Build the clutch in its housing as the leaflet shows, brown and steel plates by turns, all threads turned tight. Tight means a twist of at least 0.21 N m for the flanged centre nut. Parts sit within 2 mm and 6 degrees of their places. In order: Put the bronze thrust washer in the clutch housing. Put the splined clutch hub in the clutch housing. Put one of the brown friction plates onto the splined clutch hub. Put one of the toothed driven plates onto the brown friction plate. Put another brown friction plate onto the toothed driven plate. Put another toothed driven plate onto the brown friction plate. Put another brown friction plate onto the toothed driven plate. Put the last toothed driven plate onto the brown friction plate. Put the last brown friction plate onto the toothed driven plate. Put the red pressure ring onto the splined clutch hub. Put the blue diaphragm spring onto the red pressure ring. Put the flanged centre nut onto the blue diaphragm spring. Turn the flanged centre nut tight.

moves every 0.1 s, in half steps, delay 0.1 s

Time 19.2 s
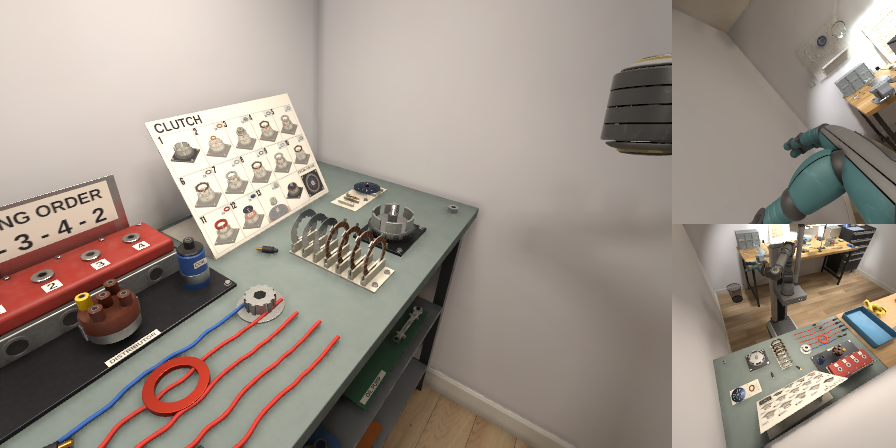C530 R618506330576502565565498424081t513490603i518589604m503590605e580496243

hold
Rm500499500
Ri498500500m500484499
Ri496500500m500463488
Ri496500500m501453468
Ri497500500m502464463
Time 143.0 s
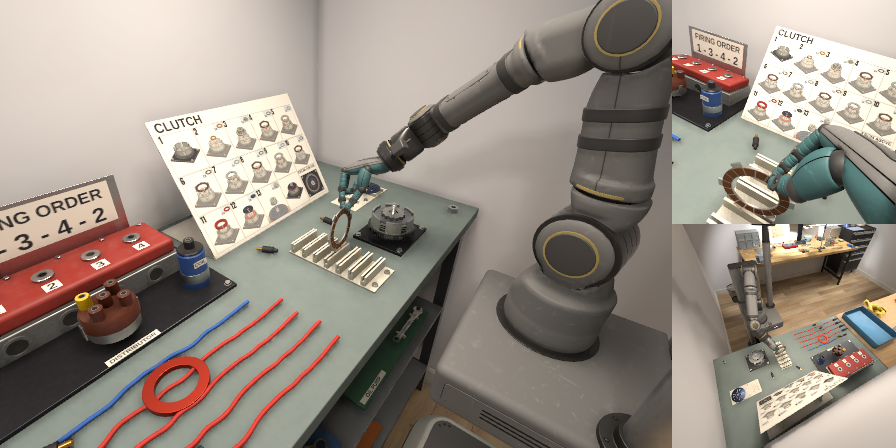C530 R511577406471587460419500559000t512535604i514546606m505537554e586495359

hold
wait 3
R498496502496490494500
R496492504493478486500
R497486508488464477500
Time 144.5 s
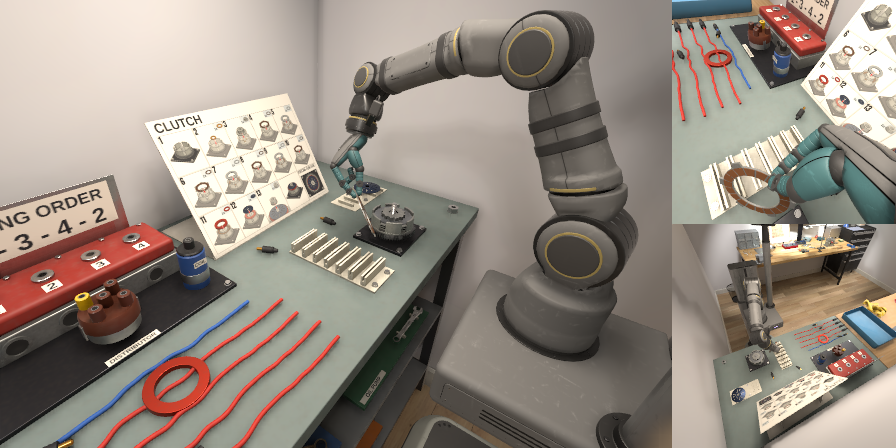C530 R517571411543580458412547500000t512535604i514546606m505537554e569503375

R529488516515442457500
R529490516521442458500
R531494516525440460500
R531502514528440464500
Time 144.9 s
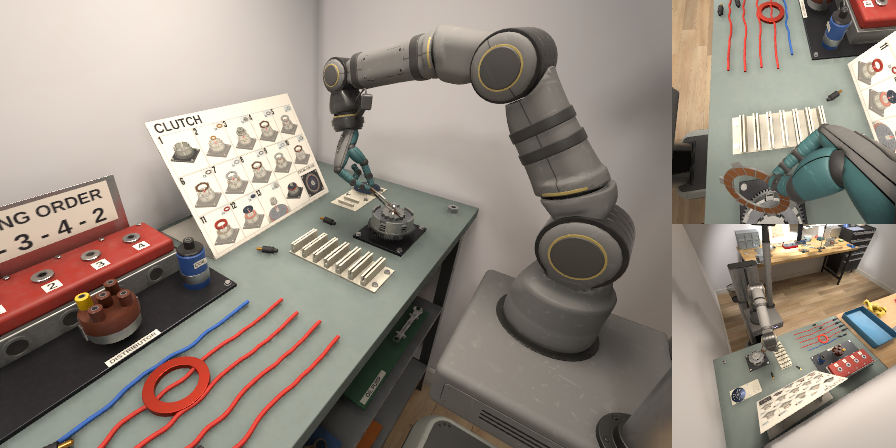C530 R523569415574566487433570476000t512535604i514546606m505537554e562508377

R531510512532440466500
R529522510534440470500
R527530508538440473500
R524540504538442477500
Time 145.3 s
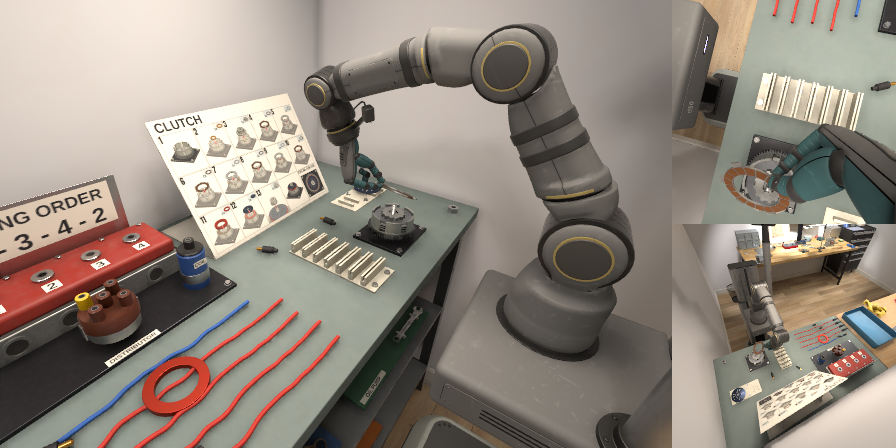C530 R529569418584550523457585471000t512535604i514546606m505537554e561506372

R520544503539444481500
R514544501535450485500
R510544499529460492500t502506498m500501499
R506548500520472495500
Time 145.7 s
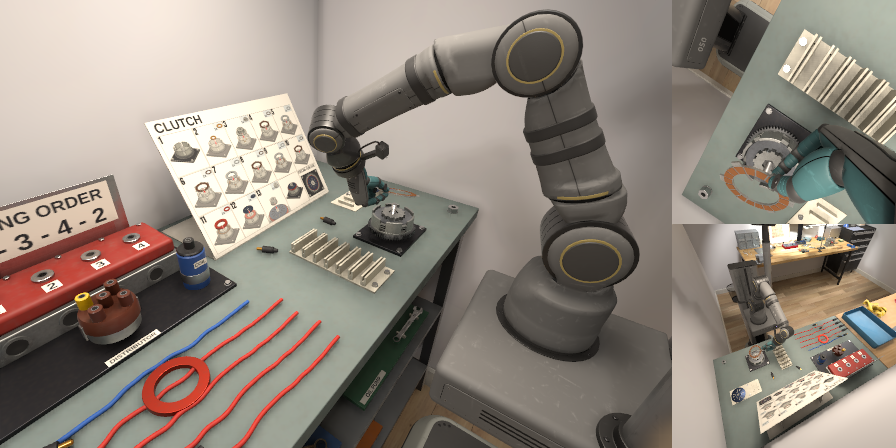C530 R533577420572526564481597483000t512535604i514546606m505537554e563503365

R504552500510484497500
R502538502
R500518502
hold
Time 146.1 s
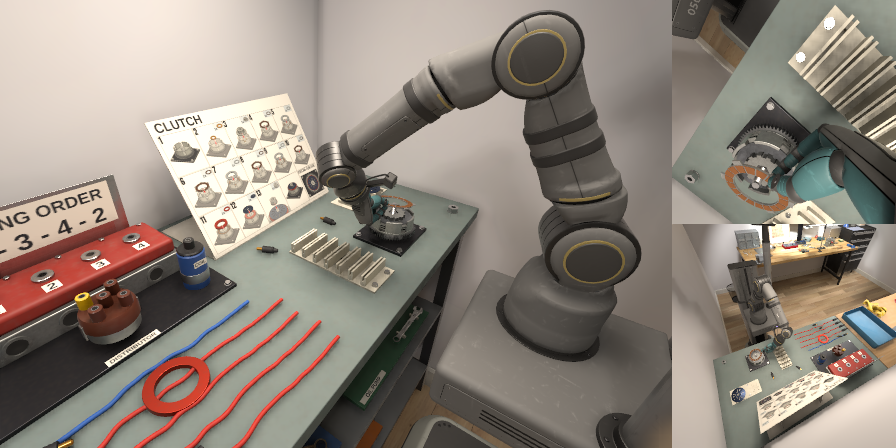C530 R533585420563518575485598490000t513535604i514546605m505538553e562503363

hold
R502510500500502502500
R502518500500504504500
R502516500
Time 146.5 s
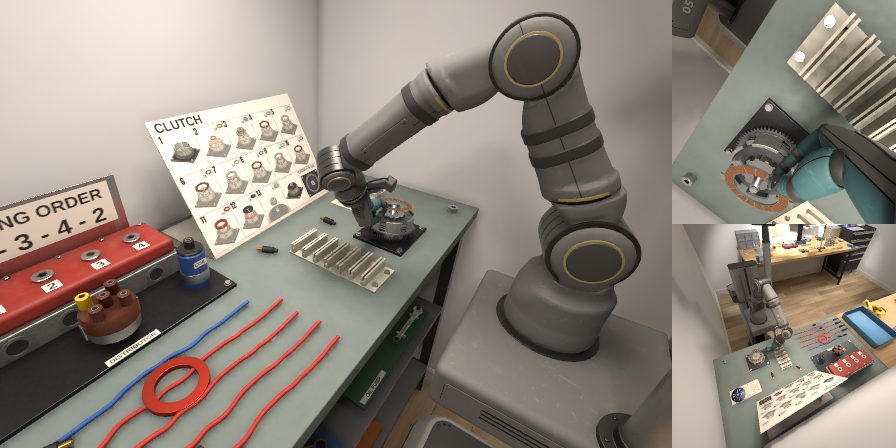C530 R533586420564518575484598490000t513535604i514546605m505538553e561504364

hold
hold
hold
hold
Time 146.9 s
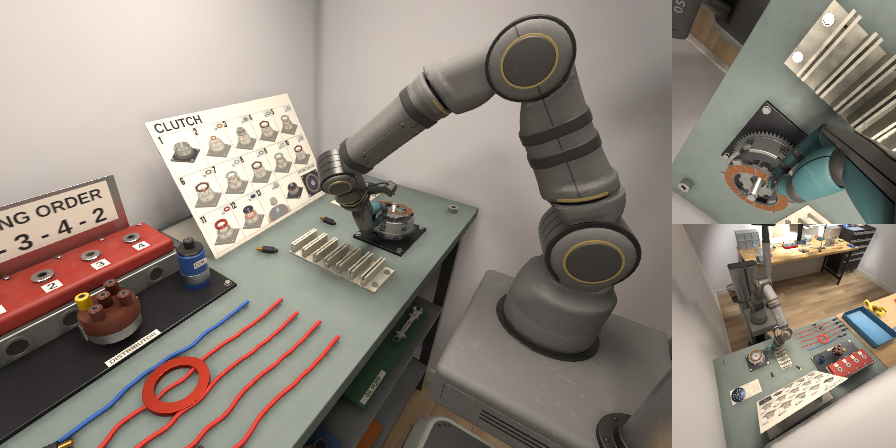C530 R533588420564519574483598490000t513535604i514546605m505538553e560504364

R502500502
R502502502
R500506502
R500508500502500500500
R500510500504500498500
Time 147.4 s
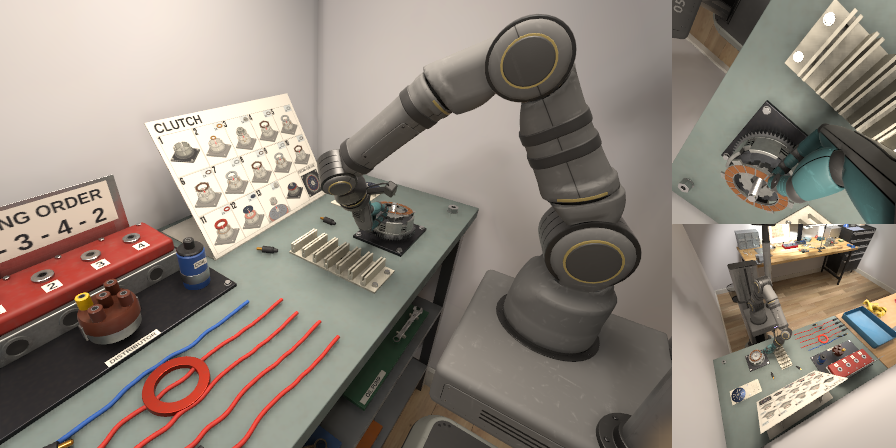C530 R534588420564519574483598490000t513535604i514546605m505538553e560504364

R500508500
R500508502502500498500
R500510502504500498500
R500510500506500496500
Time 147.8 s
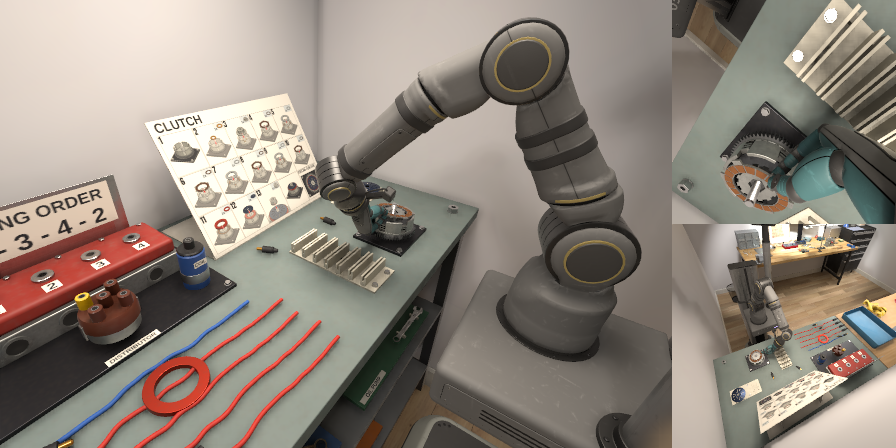C530 R533590420564517575484598492000t513535604i514546605m505538553e559505364

R500508500
hold
hold
hold
